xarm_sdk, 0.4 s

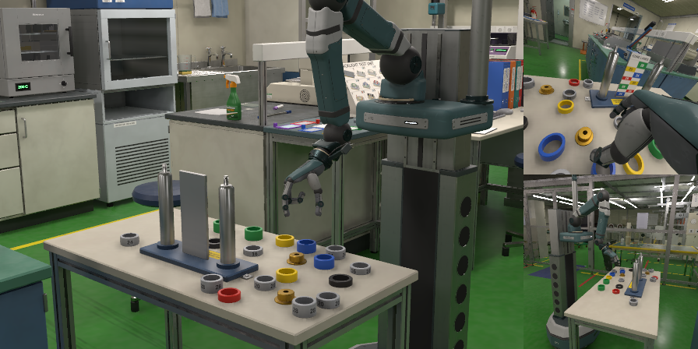R 463 -3 115, 26 33 -91, 84 -54 5, 44, tips 15 6 124, 15 87 126, 6 43 74. Base. Camera 1730 1159 593, -68 -70 -22, -72 70 -1
arm.set_servo_cartesian([462.6, -2.6, 114.6, 176.7, -24.6, 59.0])
arm.set_gripper_position(386)
arm.move_thumb(14.9, 6.4, 124.1)
arm.move_index(14.8, 86.9, 125.5)
arm.move_middle(6.3, 43.2, 74.1)
base.move(0.0, 0.0, 0.0)

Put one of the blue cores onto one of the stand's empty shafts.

arm.set_servo_cartesian([470.7, 59.9, 62.9, 179.6, -39.2, 53.7])
arm.set_gripper_position(385)
arm.move_thumb(14.9, 6.5, 124.1)
arm.move_index(14.8, 87.1, 125.6)
arm.move_middle(6.3, 43.2, 74.3)
